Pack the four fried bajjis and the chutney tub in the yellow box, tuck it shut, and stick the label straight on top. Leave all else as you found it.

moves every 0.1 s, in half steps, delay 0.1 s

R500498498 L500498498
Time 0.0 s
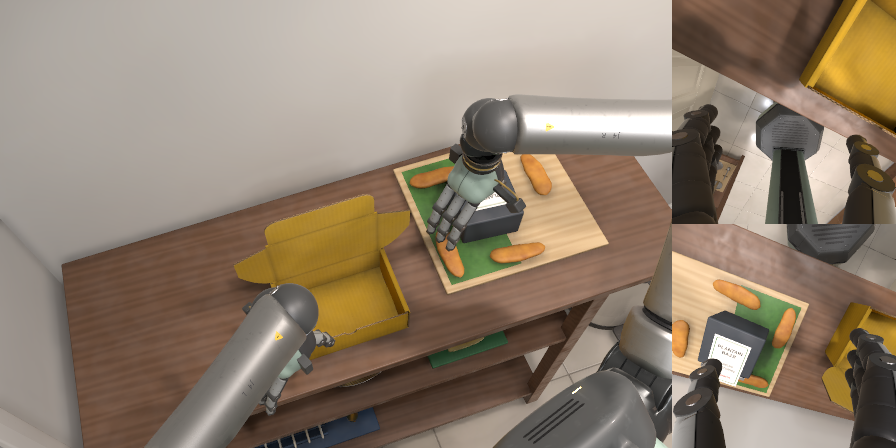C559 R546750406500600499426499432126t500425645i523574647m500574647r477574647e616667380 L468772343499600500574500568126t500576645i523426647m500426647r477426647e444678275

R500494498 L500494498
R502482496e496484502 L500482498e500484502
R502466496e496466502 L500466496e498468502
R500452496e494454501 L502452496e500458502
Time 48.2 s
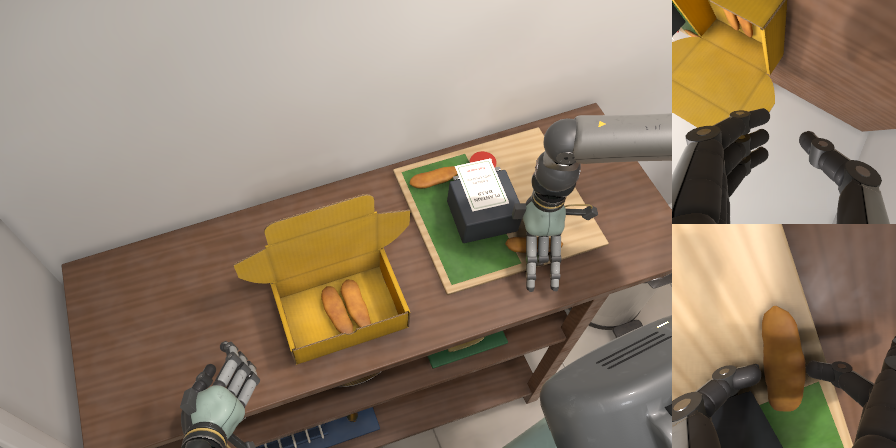C559 R583801414500599489501489401040t500470629i523602629m500528631r477603629e645695400 L441752337496550586415544470031t500525645i523477646m500477646r477477646e447709199

Rm500495500
Rt500499500m500499500
Rt500500499i500499501m500497499r500499501
Rt500501499i500497503m500494497r500495505
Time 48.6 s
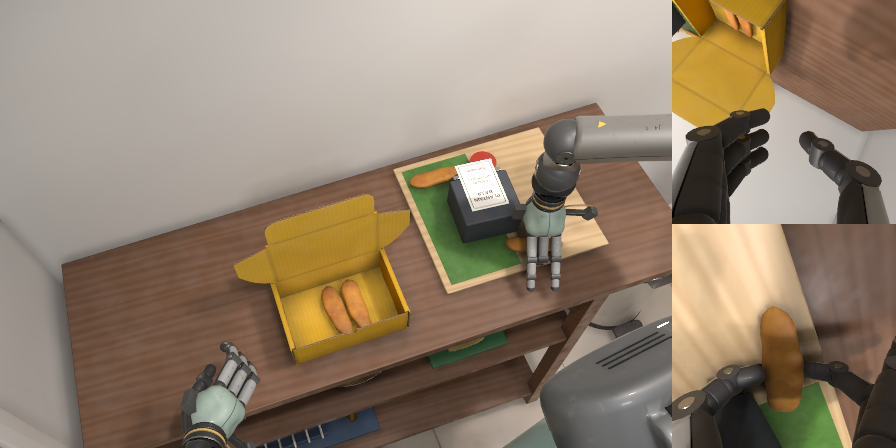C559 R583801414500599488501488401035t500473629i523603629m500525631r477603629e645695400 L441752337496550586415544471031t500525645i523477646m500477646r477477646e447709199

Ri500495504m500495498r500494505
Rt500503500i500495504m500495499r500494505
Ri500496503r500495504
Ri500494504r500494504
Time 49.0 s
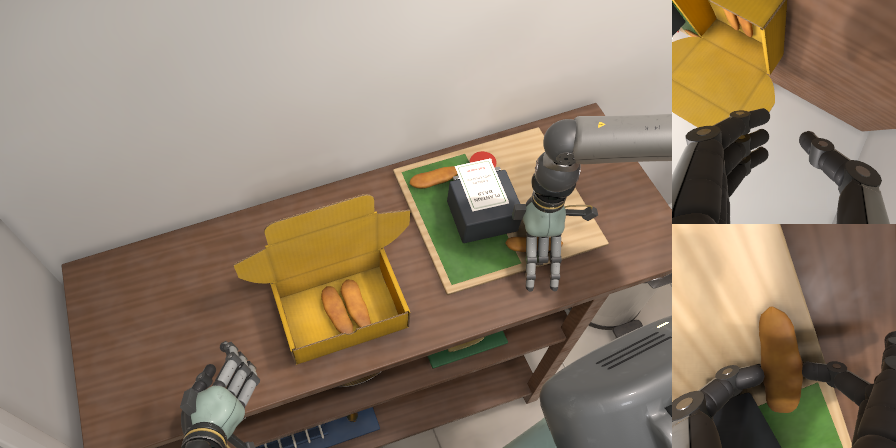C559 R583801414500599488501488401033t500473628i523597634m500524630r477597634e645695400 L441752337496550586415544470031t500525645i523477646m500477646r477477646e447709199

Rt500503500i500494504m500495499
R502498498i500494504
R502492498t500504499i500496503r500497502
R502484500
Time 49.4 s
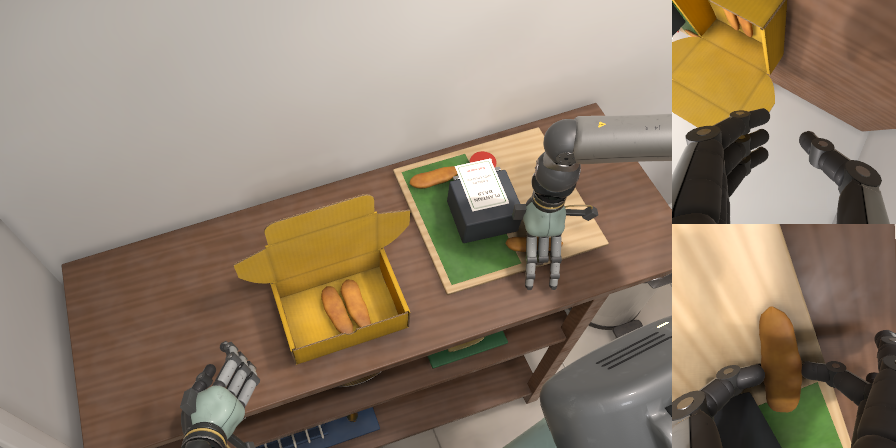C559 R583801414500599488501488401032t500473629i523591638m500523630r477591638e645695400 L441752337496550586415544470031t500525645i523477646m500477646r477477646e447709199

R500474500502500500500t500505499i500497502m500494498r500496502
R500458498506500499500t500505498i500496502m500493497r500495503
R500432496510500499500t500506498i500495503m500492497r500494503
R489412489512508499500i500494503m500491497r500494503e511464491
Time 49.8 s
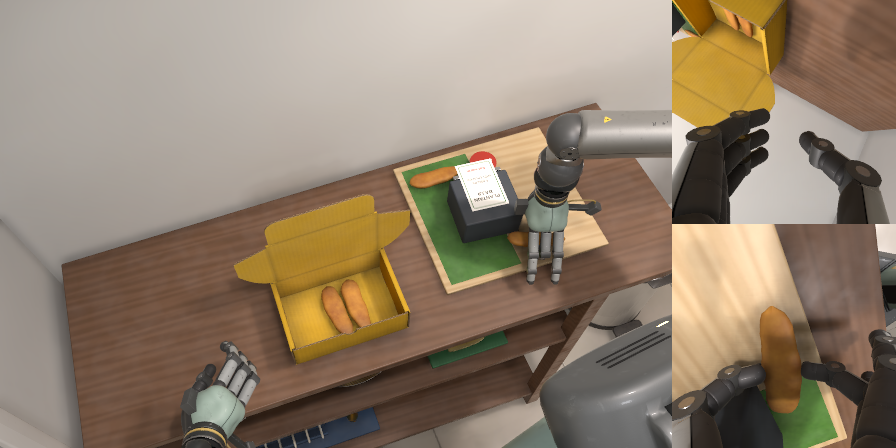C559 R583794414500600491501491400031t500474629i523587640m500522630r477587640e647693400 L441752337496550586415544471031t500525645i523477646m500477646r477477646e447709199

R463406471512528499500i500494503r500494503e488458499
R434420454512550499500e453442508
R406456440506568499500t500506497i500495502m500493498r500496502e415448520
R390486434500576500500e390468526
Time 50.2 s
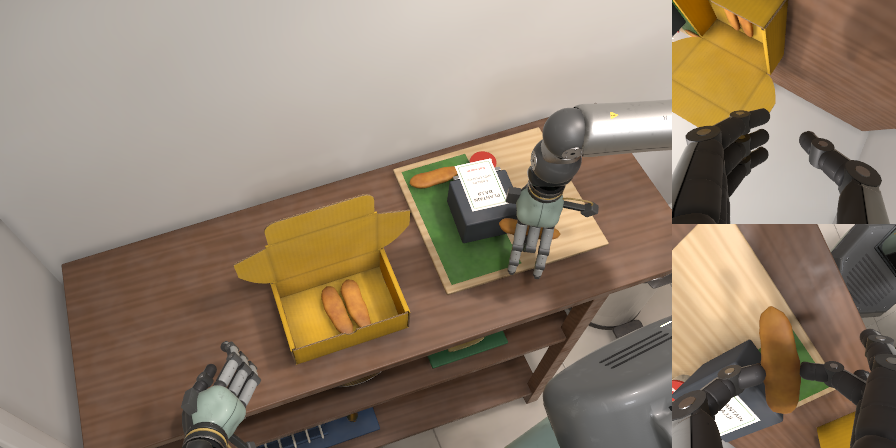C559 R573776407500600501475501403030t500474629i523581643m500521630r477581643e645683399 L441752337496550586415543470031t500525645i523477646m500477646r477477646e447708199

R380500436498570500500e374482525
R375502445500560502500e363474512
R370502457500548502500e357480501
R366504466500540502500e363498494
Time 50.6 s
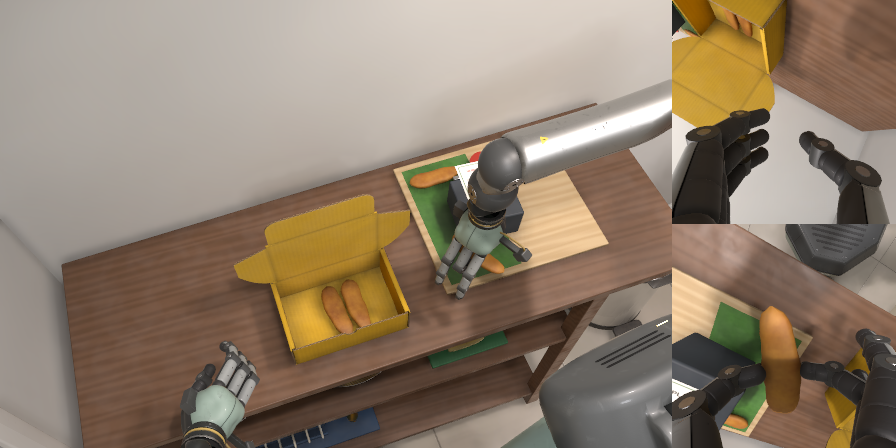C559 R546776395501600501432501426030t500474629i523578644m500522630r477579644e618677404 L441752337496550586415544470031t500525645i523477646m500477646r477477646e447708199

R367504468500534504500e368510486
R369504470502532504500e375514477
R369504472502532504500e374518465
R373504471502530502500e377520455
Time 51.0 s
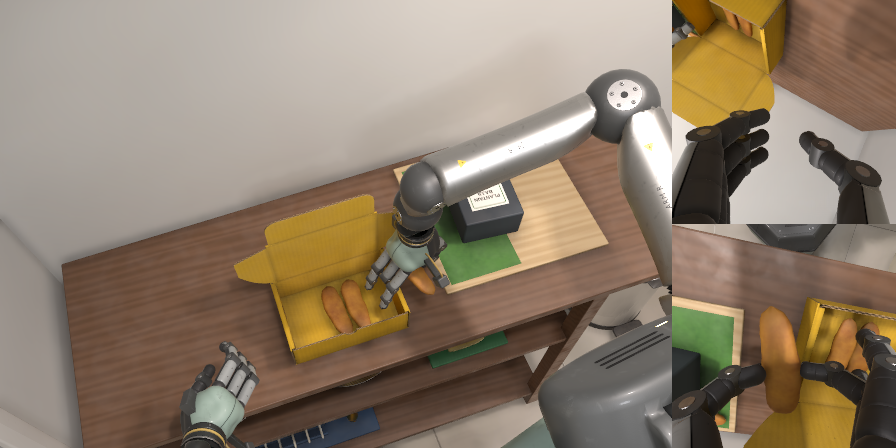C559 R516778389500600502415501447030t500474629i523578645m500522630r477579644e588677400 L441752337496550586415544470031t500525645i523477646m500477646r477477646e447708199

R387502474502526502500e393520451
R406502478502524504500e414518454
R432502486500518504500
R457500492500510502500
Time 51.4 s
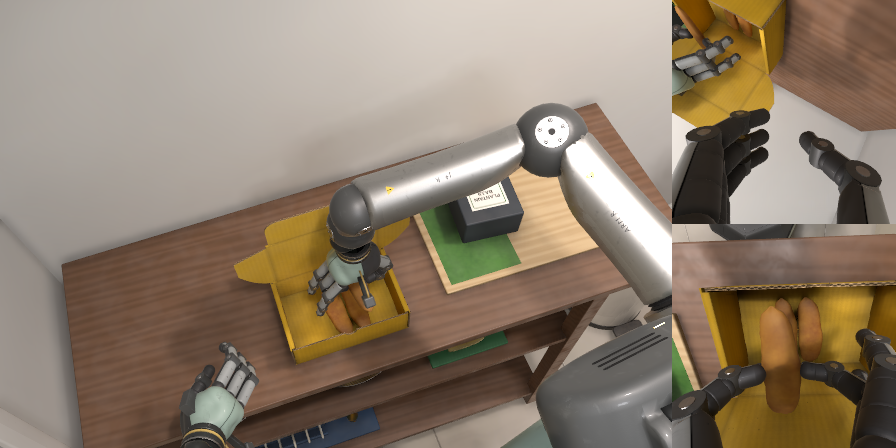C559 R492779383500600503407501464030t500474629i523578645m500522630r477579644e564681390 L440752337496550586415544470031t500525645i523477646m500477646r477477646e447708199

R482498496
hold
hold
hold
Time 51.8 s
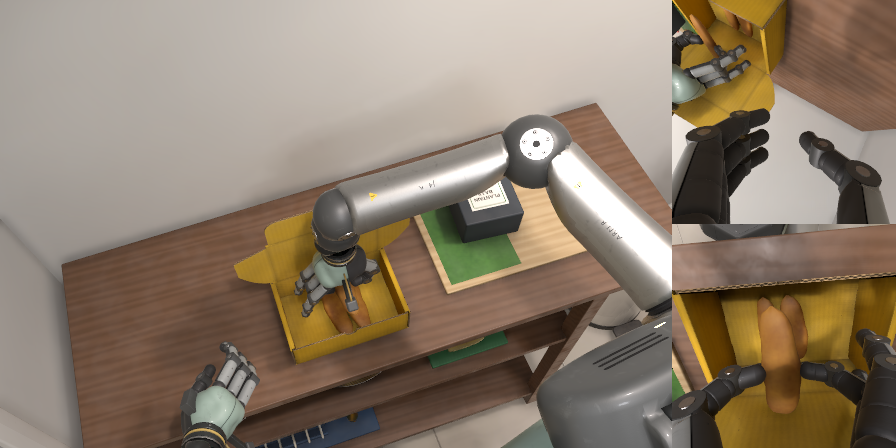C559 R488779383500600503406501467030t500474629i523578645m500522630r477579644e559683387 L441752337496550586415544471031t500525645i523477646m500477646r477477646e447708199

R502514502
R502534502
R504552500
R504560502500500502500
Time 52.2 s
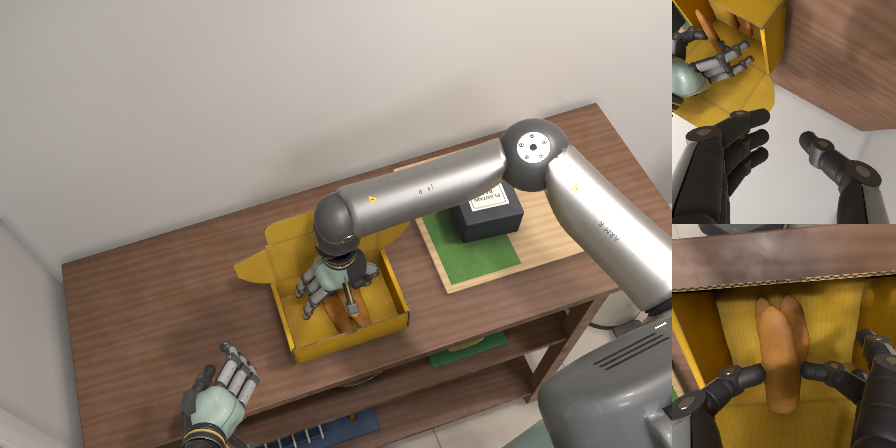C559 R488784383499600503406500467030t500474629i523578645m500522630r477579644e558685387 L441752337496550586415544471031t500525645i523477646m500477646r477477646e447708199

R504554502
R504540502
R504528500
R502522500
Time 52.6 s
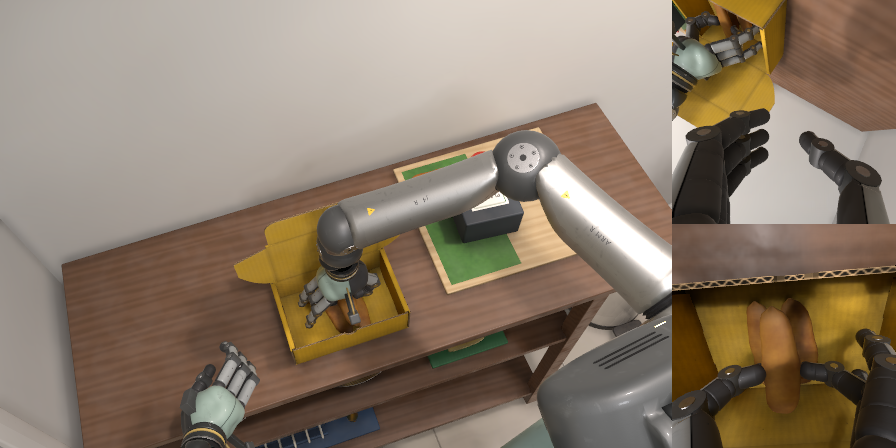C559 R488795383499600503406500467030t500474629i523578645m500522630r477579644e558692388 L441752337496550586415544470031t500525645i523477646m500477646r477477646e447708199

R502512500
hold
hold
hold
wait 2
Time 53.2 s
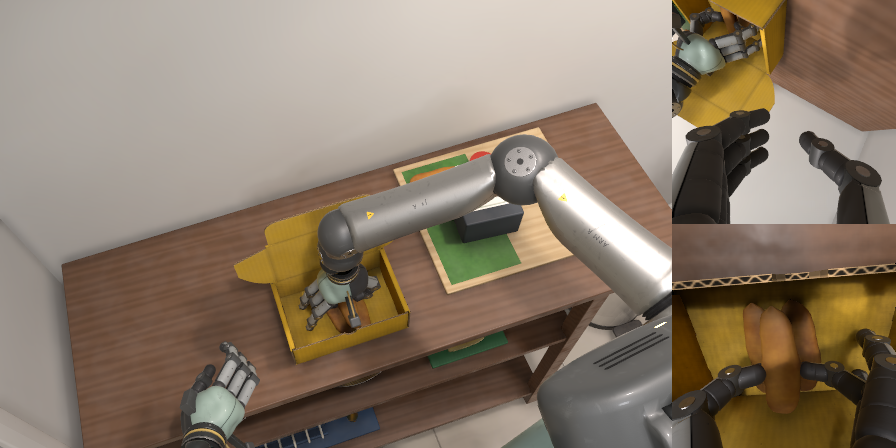C559 R488797383498600503406500467030t500474629i523578645m500522630r477579644e557695388 L441752337496550586415544471031t500525645i523477646m500477646r477477646e447708199

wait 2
R504496500t500503498m500496499 L497496506495512507500
R504494500t500500499m500499500 L489494515489524513500
Rt500499500m500501500 L486492519487528515500
R502496500t500499500 L486492519487530517500
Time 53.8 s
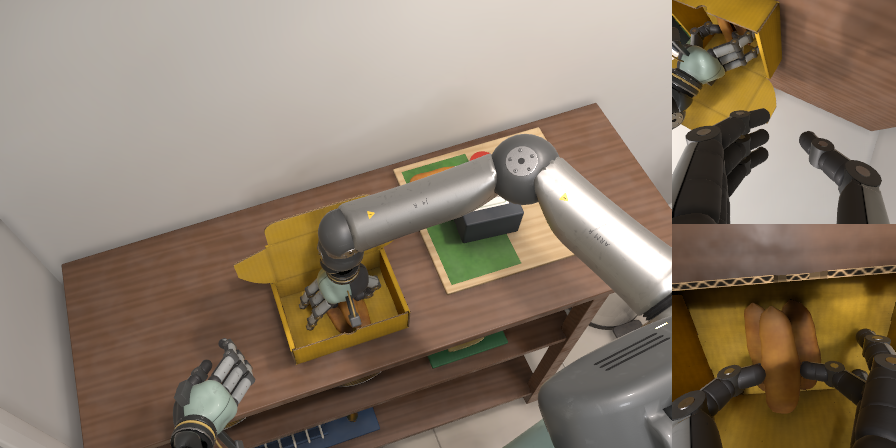C559 R488797383498600503406500467031t500473629i523578645m500522631r477579644e557694388 L439751339502554584410537478031t500525645i523477646m500477646r477477646e445707202

Rt500499500m500501499 L488492519487532517500
R504492498t500499500i500502499m500501500r500502499 L486492519485532517500
R504476498t500494501i500503499m500506500r500503499 L486492521485532517500
R504456500t500492501i500513493m500509500r500512494e500472496 L486494521485530517500
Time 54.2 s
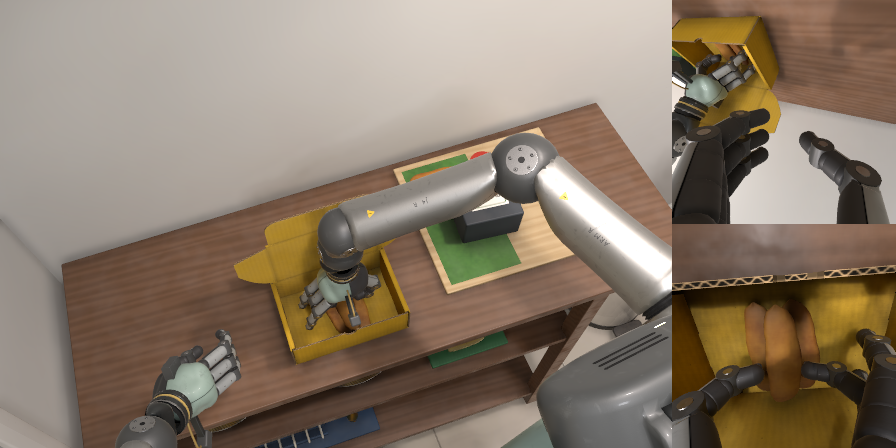C559 R488795383498600503406500467034t500472629i523579644m500524630r477579644e557694388 L435750344514563576403524498031t500525645i523477646m500477646r477477646e438703212

R506426499i500517490m500508501r500514492e508450497 L486492521485530517500
R518406502500498500500t500496500i500516490r500513491 L486492521485532517500
R557416511500494500500t500499500i500512491r500513491e554438523 L486492521487532517500
R600446523500488500500i500508494m500501501e586438536 L488492521487530517500
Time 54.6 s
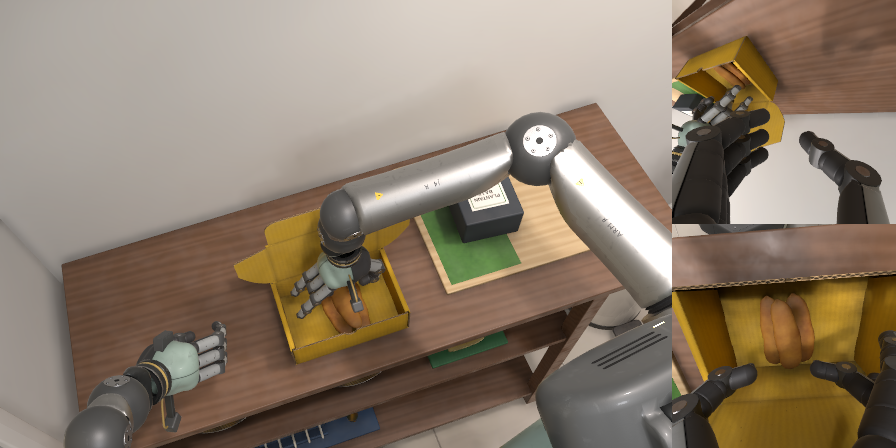C559 R491779384498600503406500465049t500465630i523596635m500532631r477593636e561684389 L432749348522573565403512520031t500525645i523477646m500477646r477477646e432697225

R627472531498484498500i500505496r500507495e606454545 L488492523485530517500
R637490532498482498500e614474544 L488492521485530517500
R635498530498484498500e616488538 L488494521487530515500
R633500532498484498500i500501499e621494529 L486494519487530515500
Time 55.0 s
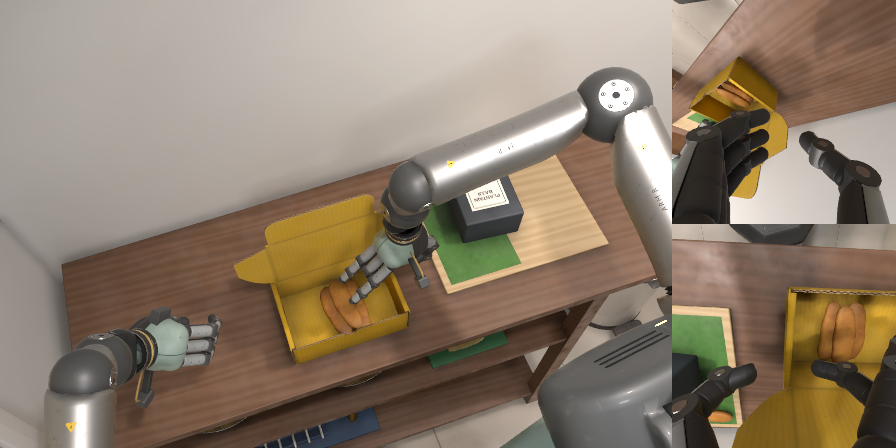C559 R518774390498600503411500455050t500465630i523601630m500533632r477602630e584674398 L429748353526582551409504541031t500525645i523477646m500477646r477477646e428691240

R632500538498480498500e620496519 L486492519487530517500e501456578
R625498551498472498500e618504512 L486492519486530519500
R588500582496460498500e583514507 L488492521485530517500
R546504614494448499500 L488494523485532517500
